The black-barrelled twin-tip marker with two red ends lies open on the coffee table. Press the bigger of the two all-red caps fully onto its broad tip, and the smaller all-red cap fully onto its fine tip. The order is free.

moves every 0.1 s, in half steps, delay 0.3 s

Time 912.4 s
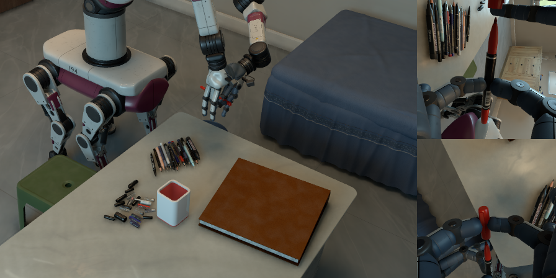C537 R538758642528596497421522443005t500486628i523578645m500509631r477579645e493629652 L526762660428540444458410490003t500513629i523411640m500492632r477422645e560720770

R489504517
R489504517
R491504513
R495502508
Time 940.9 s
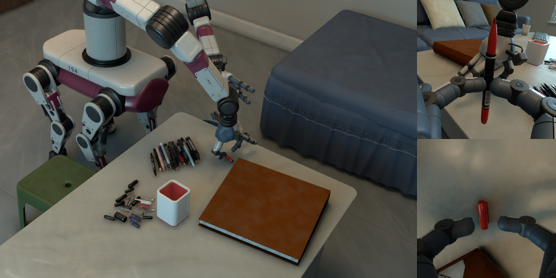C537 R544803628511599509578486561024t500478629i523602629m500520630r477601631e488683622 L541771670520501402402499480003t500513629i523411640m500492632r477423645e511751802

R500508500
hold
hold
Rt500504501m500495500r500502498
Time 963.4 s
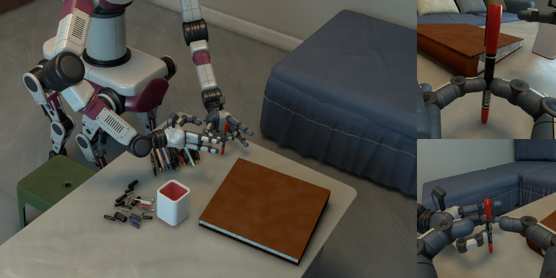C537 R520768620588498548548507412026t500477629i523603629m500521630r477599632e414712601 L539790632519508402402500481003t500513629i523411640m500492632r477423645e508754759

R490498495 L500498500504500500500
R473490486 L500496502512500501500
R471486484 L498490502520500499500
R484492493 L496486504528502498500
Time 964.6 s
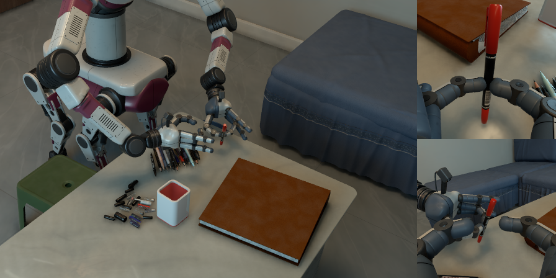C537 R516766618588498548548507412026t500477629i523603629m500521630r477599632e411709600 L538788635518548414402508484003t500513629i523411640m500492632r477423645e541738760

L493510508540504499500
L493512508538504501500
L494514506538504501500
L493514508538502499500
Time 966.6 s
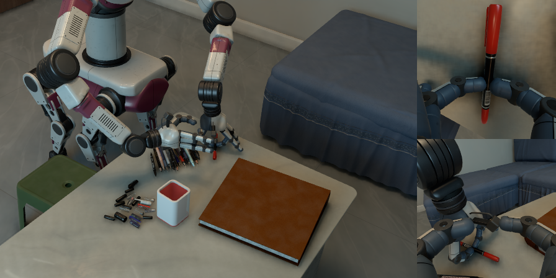C537 R516766618588498548548507412026t500477629i523603629m500521630r477599632e411709600 L533807644515599500401515506003t500513629i523411640m500492632r477423645e530717717

Lt500498499m500503499
Lt500501500m500499500
Lt500502500m500498500
Lt500504500m500497500
Lt500505500m500496500
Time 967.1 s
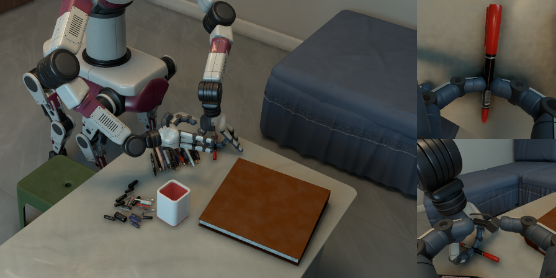C537 R516766618588498548548507412026t500477629i523603629m500521630r477599632e411709600 L533807644515599499401515506004t500513629i523411640m500492632r477423645e530718717

Lt500510500i500493495m500488499r500488493
Lt500506500i500491493m500490499r500484491
Li500492494m500494499r500483490
Li500493494r500486490
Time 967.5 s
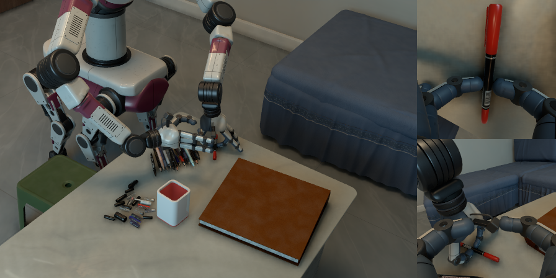C537 R516766618588498548548507412026t500477629i523603629m500521630r477599632e411709600 L533807644515599499401515506015t500518629i523410639m500486632r477421644e530718717

Li500493494r500490493
Li500496497r500493495
L500498500i500496496
L500492500i500497497r500499499
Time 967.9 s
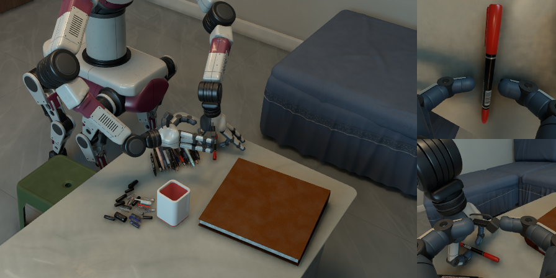C537 R516766618588498548548507412026t500477629i523603629m500521630r477599632e411709600 L533807644515599499401515506024t500522629i523403634m500480631r477403633e530718717

L500482500t500504500m500496499r500499499
L500462502t500506500m500494499
L500440506t500505500i500499499
L499418512m500497500e551474522
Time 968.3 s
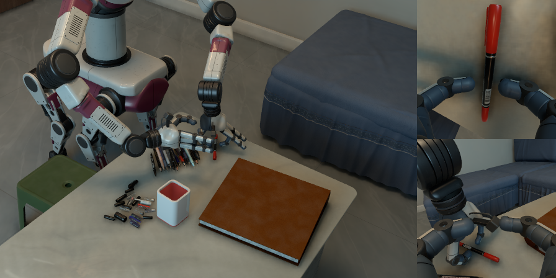C537 R516766618588498548548507412026t500477629i523603629m500521630r477599632e411709600 L533806644515599499401515506025t500522629i523399630m500480631r477399631e530717717

L499410516
L499422514
L497444510
L500472504
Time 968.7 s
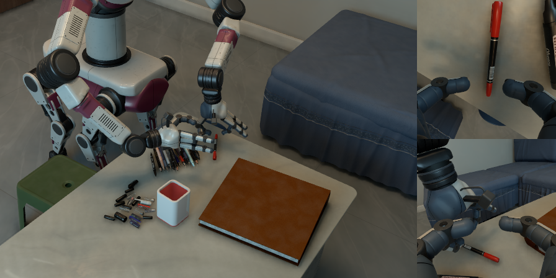C537 R516766618588498548548507412026t500477629i523603629m500521630r477599632e411709600 L532789646516599499401516506035t500527629i523398629m500474630r477399631e541712721

L500490502
hold
hold
hold
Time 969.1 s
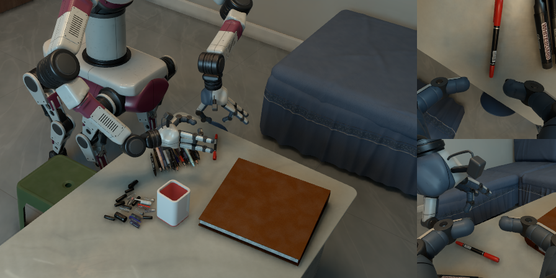C537 R516766618588498548548507412026t500477629i523603629m500521630r477599632e411709600 L532782647515599499401515506035t500527629i523398629m500474630r477399631e545708722

hold
hold
hold
hold
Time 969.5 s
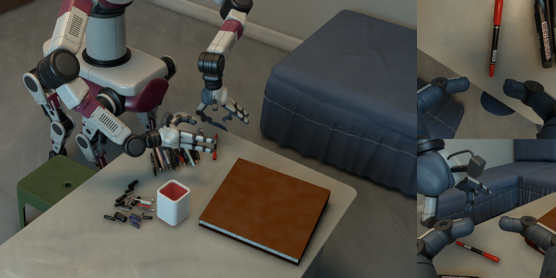C537 R516766618588498548548507412026t500477629i523603629m500521630r477599632e411709600 L532782647515599499401515506035t500527629i523398629m500474630r477399631e545708722

hold
hold
hold
hold
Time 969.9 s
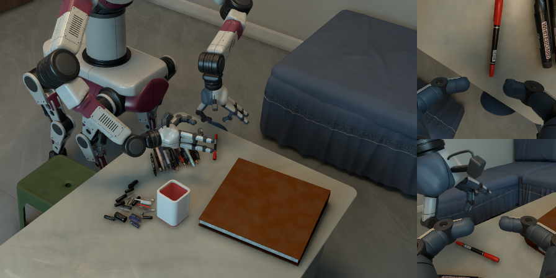C537 R516766618588498548548507412026t500477629i523603629m500521630r477599632e411709600 L532782647515599499401515506035t500527629i523398629m500474630r477399631e545708722

done
